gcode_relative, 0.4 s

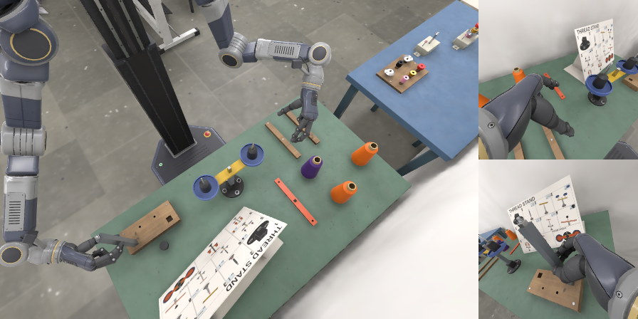R 420 -384 147, -1 89 -47, 100 1 0, 12, tips 14 35 123, 22 62 125, 4 62 124, -9 40 60, -21 40 54. L 454 273 203, -16 -59 -79, -96 26 0, 96, tips 15 11 124, 24 -103 125, 6 -104 125, -10 -40 66, -22 -39 60. Base. Camera 699 -112 900, -33 23 -92, 61 79 -1

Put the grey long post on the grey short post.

T1 G91 G1 X-0.1 Y0.2 Z8.9 A0.0 B0.0 C0.0 S0.0
T1 M100 (ring) 0.0 1.0 -0.7
T1 M100 (little) -0.5 1.5 -1.4
